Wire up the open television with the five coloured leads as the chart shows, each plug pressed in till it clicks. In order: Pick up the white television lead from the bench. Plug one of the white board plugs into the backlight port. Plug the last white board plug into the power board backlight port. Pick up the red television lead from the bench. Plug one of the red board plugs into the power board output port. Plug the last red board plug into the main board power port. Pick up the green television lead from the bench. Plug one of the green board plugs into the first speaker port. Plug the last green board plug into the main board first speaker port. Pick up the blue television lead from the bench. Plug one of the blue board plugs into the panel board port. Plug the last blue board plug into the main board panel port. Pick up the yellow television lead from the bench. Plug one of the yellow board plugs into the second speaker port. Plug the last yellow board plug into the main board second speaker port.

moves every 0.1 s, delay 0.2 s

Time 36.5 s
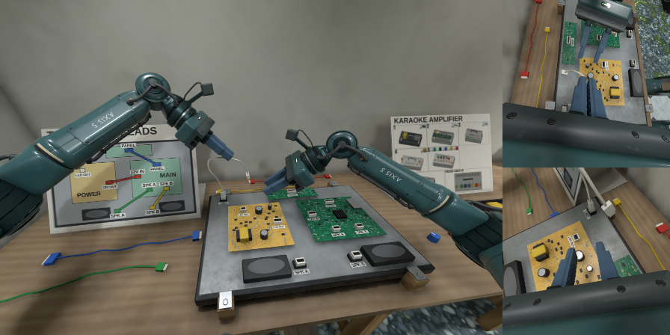C530 R512571348424564511513499599030e607563298 L487548351571570498497500400002e407540296

hold
hold
hold
hold
hold
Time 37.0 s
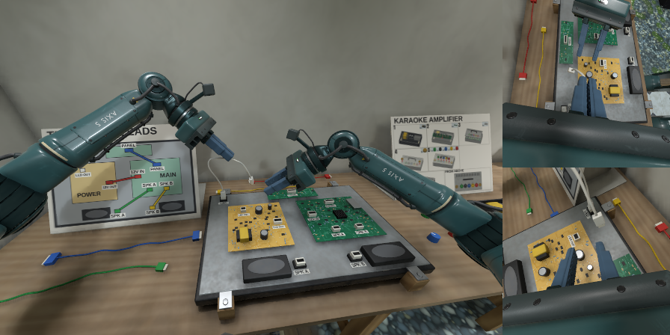C530 R512570348424564511514499599030e608563298 L487549350570571496494500400002e408540297

hold
hold
hold
hold
hold
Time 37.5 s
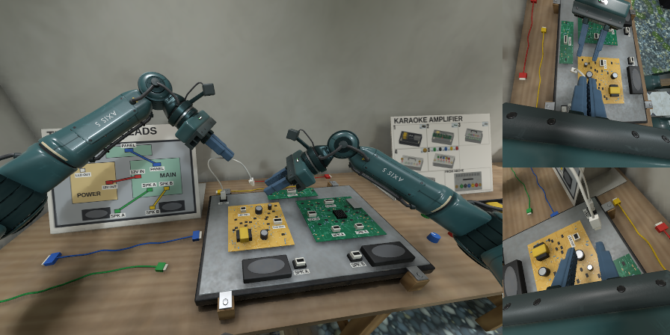C530 R512570348424564511514499599030e608563298 L487549350570571496494500400002e408540297

hold
L501500499500499500500
L502500498500497500500
L502500498500494500500
L502500497500492500500
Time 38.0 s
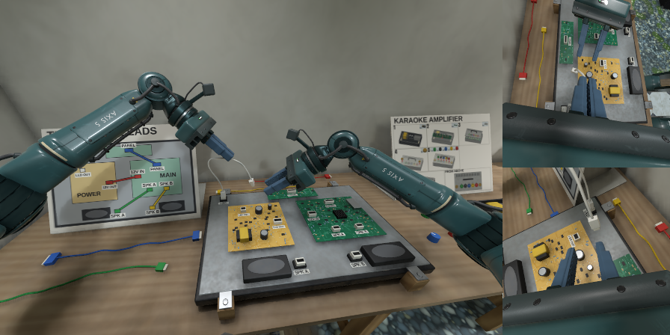C530 R512570348424564511514499599030e608563298 L487548350570571497495500400002e408540297

L503500495500490499500
L505500494500488499500
L505500494500485500500
L505500493500484500500e487490491
L505500492499483500500e488488491
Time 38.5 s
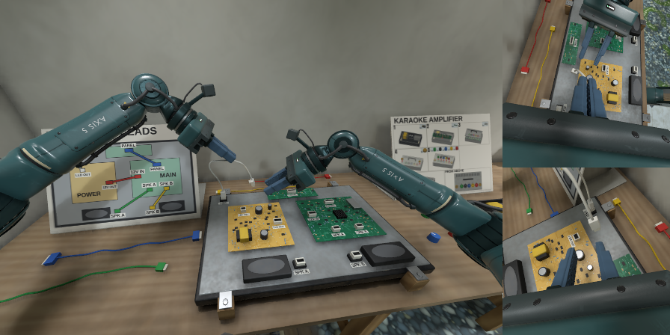C530 R512570348424564511513499599030e608563298 L489549348570571509512500401002e403540294

L505500492499483500500e493490494
L506500493500483500500e496491496
L506500493500483500500
L505500493500485500500
L504501494500486500500
